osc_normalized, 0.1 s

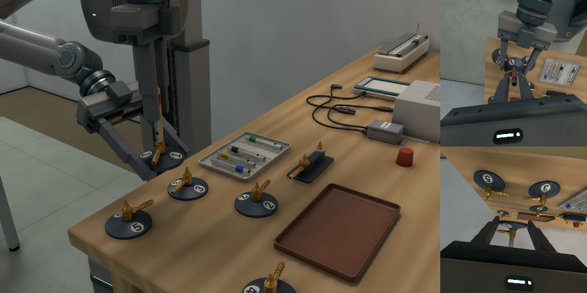R 508 456 99, 15 85 -50, -98 17 0, 79. L 510 450 195, 0 0 -100, -98 -22 0, 23. Camera 1003 866 446, -76 -46 -45, -51 86 -1

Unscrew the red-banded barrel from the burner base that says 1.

[0.001, -0.002, 0.000, 0.000, 0.000, 0.000, -0.08, -0.001, -0.004, -0.001, -0.002, -0.002, -0.330, 0.63]
